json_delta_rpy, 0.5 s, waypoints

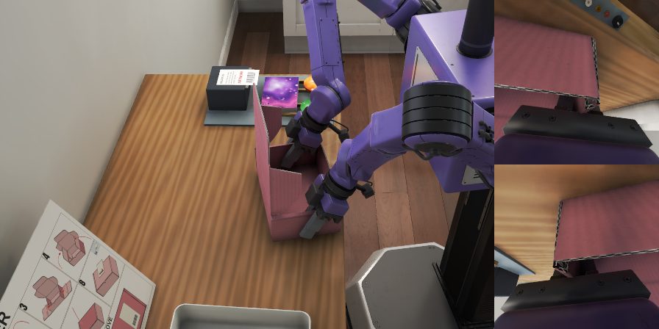R 426 -86 26, 51 -3 -86, -2 100 -5, 16. L 416 145 26, 50 6 -86, -7 100 3, 16. Base. Camera 554 938 980, -2 -73 -68, -99 9 -7

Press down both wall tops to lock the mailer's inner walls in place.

{"right": {"position": {"x": 2.3, "y": -1.4, "z": -3.3}, "rotation": {"roll": -2.8, "pitch": -2.8, "yaw": -1.5}, "grip": 0.11}, "left": {"position": {"x": 2.2, "y": 2.3, "z": -3.6}, "rotation": {"roll": 4.2, "pitch": -2.8, "yaw": 2.0}, "grip": 0.10}, "base": {"forward": 0.1, "left": 0.0, "turn_left": 0.0}}
